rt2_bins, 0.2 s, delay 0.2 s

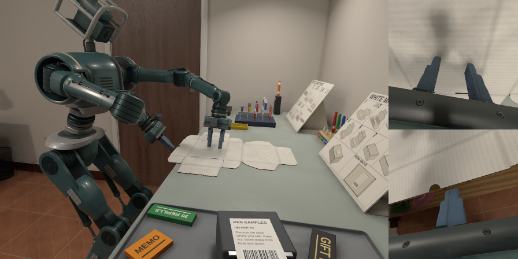R 382 -1 805, 70 13 -70, -1 -98 -19, 0. L 572 21 824, -7 -26 -96, 96 -26 0, 40. Base. Camera 699 -957 1165, -21 94 -27, 98 22 1

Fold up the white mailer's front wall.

0 130 129 143 129 130 128 254 128 128 127 128 128 128 162 128 128 128
